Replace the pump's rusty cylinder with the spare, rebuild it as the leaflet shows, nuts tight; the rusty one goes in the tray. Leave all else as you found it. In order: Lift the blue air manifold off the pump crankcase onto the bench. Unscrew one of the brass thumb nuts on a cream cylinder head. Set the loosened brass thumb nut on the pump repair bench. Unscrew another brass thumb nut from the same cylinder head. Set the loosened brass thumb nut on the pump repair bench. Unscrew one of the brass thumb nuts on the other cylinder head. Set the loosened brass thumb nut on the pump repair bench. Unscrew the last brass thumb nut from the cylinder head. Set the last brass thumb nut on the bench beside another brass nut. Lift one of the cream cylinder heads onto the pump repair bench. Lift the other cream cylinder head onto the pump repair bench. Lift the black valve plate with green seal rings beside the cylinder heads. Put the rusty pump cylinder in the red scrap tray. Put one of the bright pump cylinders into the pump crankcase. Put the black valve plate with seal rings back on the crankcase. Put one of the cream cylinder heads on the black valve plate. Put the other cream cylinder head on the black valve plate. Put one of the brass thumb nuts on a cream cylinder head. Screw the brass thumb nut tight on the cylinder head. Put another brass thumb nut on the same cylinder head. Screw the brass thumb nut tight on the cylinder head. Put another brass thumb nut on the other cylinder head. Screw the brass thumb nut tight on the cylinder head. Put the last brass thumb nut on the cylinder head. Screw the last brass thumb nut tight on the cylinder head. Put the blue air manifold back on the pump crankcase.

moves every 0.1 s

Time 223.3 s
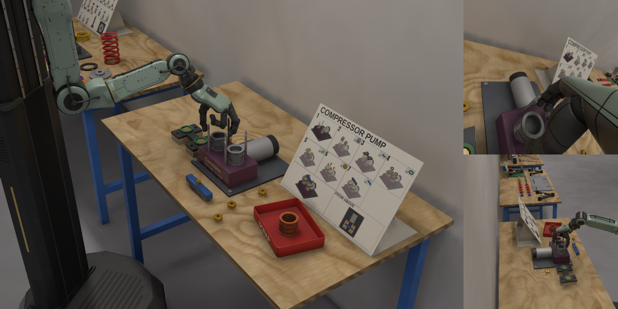C533 R485740662501600500597499474070t519511649i530600650m508601650r486548579e375696634

R500458500
R498459502500498501500t500502500i500499500m500498500
R492467512500493501500t500506500i500495500m500495500
R485477524500487501500t500509500i500492500m500491500
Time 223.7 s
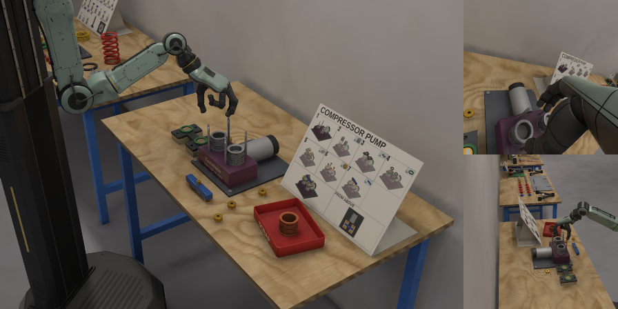C533 R483724666501600500598499481064t520514649i530598650m508598650r486548579e378696635

R477489535500483501500t500511500i500489500m500489500
R472498543500482500500t500503500i500499500m500498500
R470506545500481500500t501510499i500495499m500495499r500500498
R471514544500481501500t500499500i500498500m500498500r500500501
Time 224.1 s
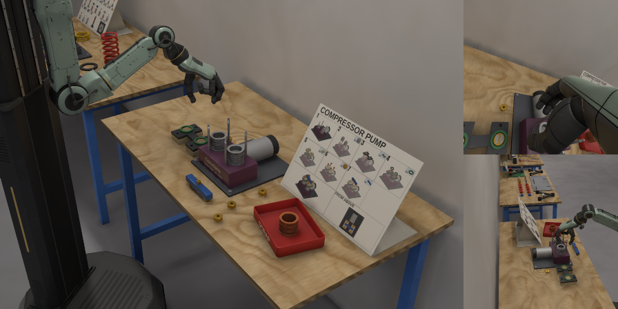C533 R471724684501600499600499509048t520524648i530591650m508590650r486548578e374696633

R474525540501481501500t500503500i500495500r500500501
R478535534501481501500t500505500i500497500m500497500r500500501
R483545525501480501500t501516497i500493499m500492498r500500497
R488551517502480500500t500499500i500499500m500499500r501500500
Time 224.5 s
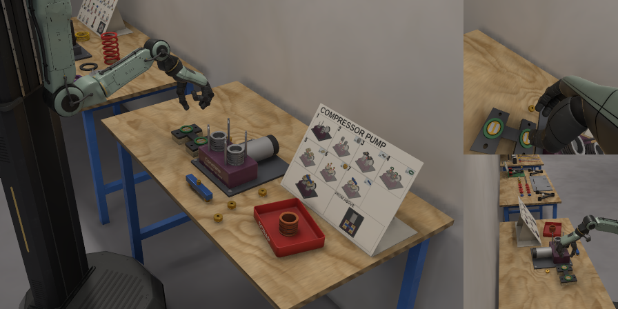C533 R463740697500600499593501538033t520533647i530585649m508584649r486548578e370696630

R494553508502481500500t499495501i500501501m500502501r500500501
R498551502501483500500
R499539500501490500500i500502500m500502500
R500525500
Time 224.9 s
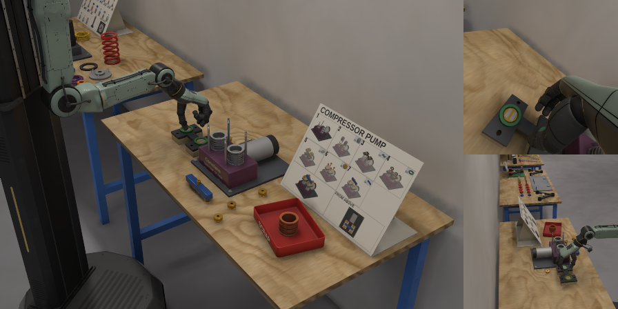C533 R462759699500600499583500555044t519525649i530587650m508587650r486548580e369696629

R500513500501499500500
hold
R500501499
hold
